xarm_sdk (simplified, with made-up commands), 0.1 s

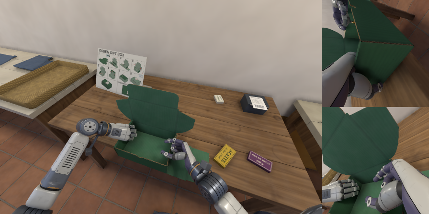R 389 -64 93, 42 89 -21, 90 -43 -4, 23, tips 16 21 125, 15 73 126, 6 44 72, -10 40 64, -21 39 58. L 519 113 24, 54 -22 -81, 40 92 1, 10, tips 16 -37 124, 21 -60 124, 4 -62 124, -12 -60 122, -27 -60 109. Base. Head -7 45. Camera 130 -10 603, 71 -9 -70, -12 -99 0
right.set_servo_cartesian([389.4, -64.1, 92.8, -168.1, -77.9, 52.7])
right.set_gripper_position(202)
right.move_thumb(15.6, 20.6, 124.6)
right.move_index(15.3, 73.4, 125.8)
right.move_middle(6.2, 43.6, 72.3)
right.move_ring(-10.0, 40.5, 64.2)
right.move_little(-21.0, 39.1, 58.0)
left.set_servo_cartesian([519.3, 113.5, 24.3, 179.0, 36.0, 155.8])
left.set_gripper_position(87)
left.move_thumb(16.1, -36.5, 124.1)
left.move_index(20.9, -60.4, 124.4)
left.move_middle(4.2, -62.2, 124.5)
left.move_ring(-12.5, -59.5, 121.6)
left.move_little(-27.5, -60.3, 109.2)
base.move(0.0, 0.0, 0.0)
head.move(-7.1, 44.7)

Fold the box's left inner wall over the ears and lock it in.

right.set_servo_cartesian([383.7, -77.5, 103.8, -168.5, -77.9, 53.2])
right.set_gripper_position(240)
right.move_thumb(15.7, 16.6, 124.5)
right.move_index(15.3, 76.4, 125.8)
right.move_middle(6.2, 43.6, 74.3)
right.move_ring(-10.0, 40.5, 66.2)
right.move_little(-21.0, 39.1, 59.0)
left.set_servo_cartesian([519.6, 114.2, 23.5, 179.2, 37.1, 155.4])
left.set_gripper_position(68)
left.move_thumb(15.2, -38.5, 123.1)
left.move_index(20.9, -61.3, 124.4)
left.move_middle(4.2, -61.9, 124.5)
left.move_ring(-12.1, -58.6, 120.8)
left.move_little(-27.5, -61.3, 109.2)
